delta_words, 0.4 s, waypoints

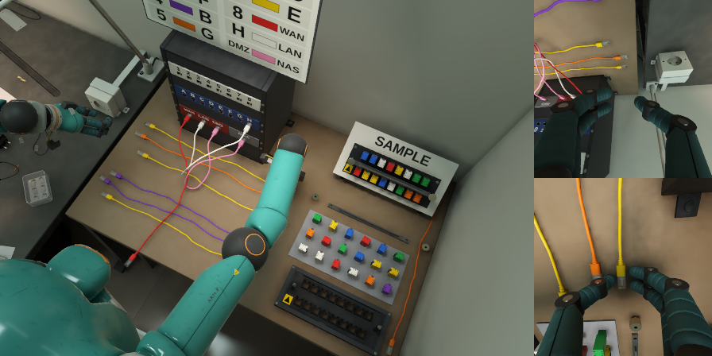R 91 1155 520, 0 100 -1, 45 0 89, 18, tips 0 -18 145, 12 17 146, -12 17 146. L -404 975 631, 38 78 50, -79 -1 61, 31, tips 0 24 145, 12 -23 146, -12 -23 146. Base. Camera 1171, 3 90 43, 100 -3 0

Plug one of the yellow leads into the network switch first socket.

R left 1 down 3 near 2 tipaway 0 close 18t500507501i500494501m500493501 L right 0 close 1t500500500i500501500m500500500 B499500500
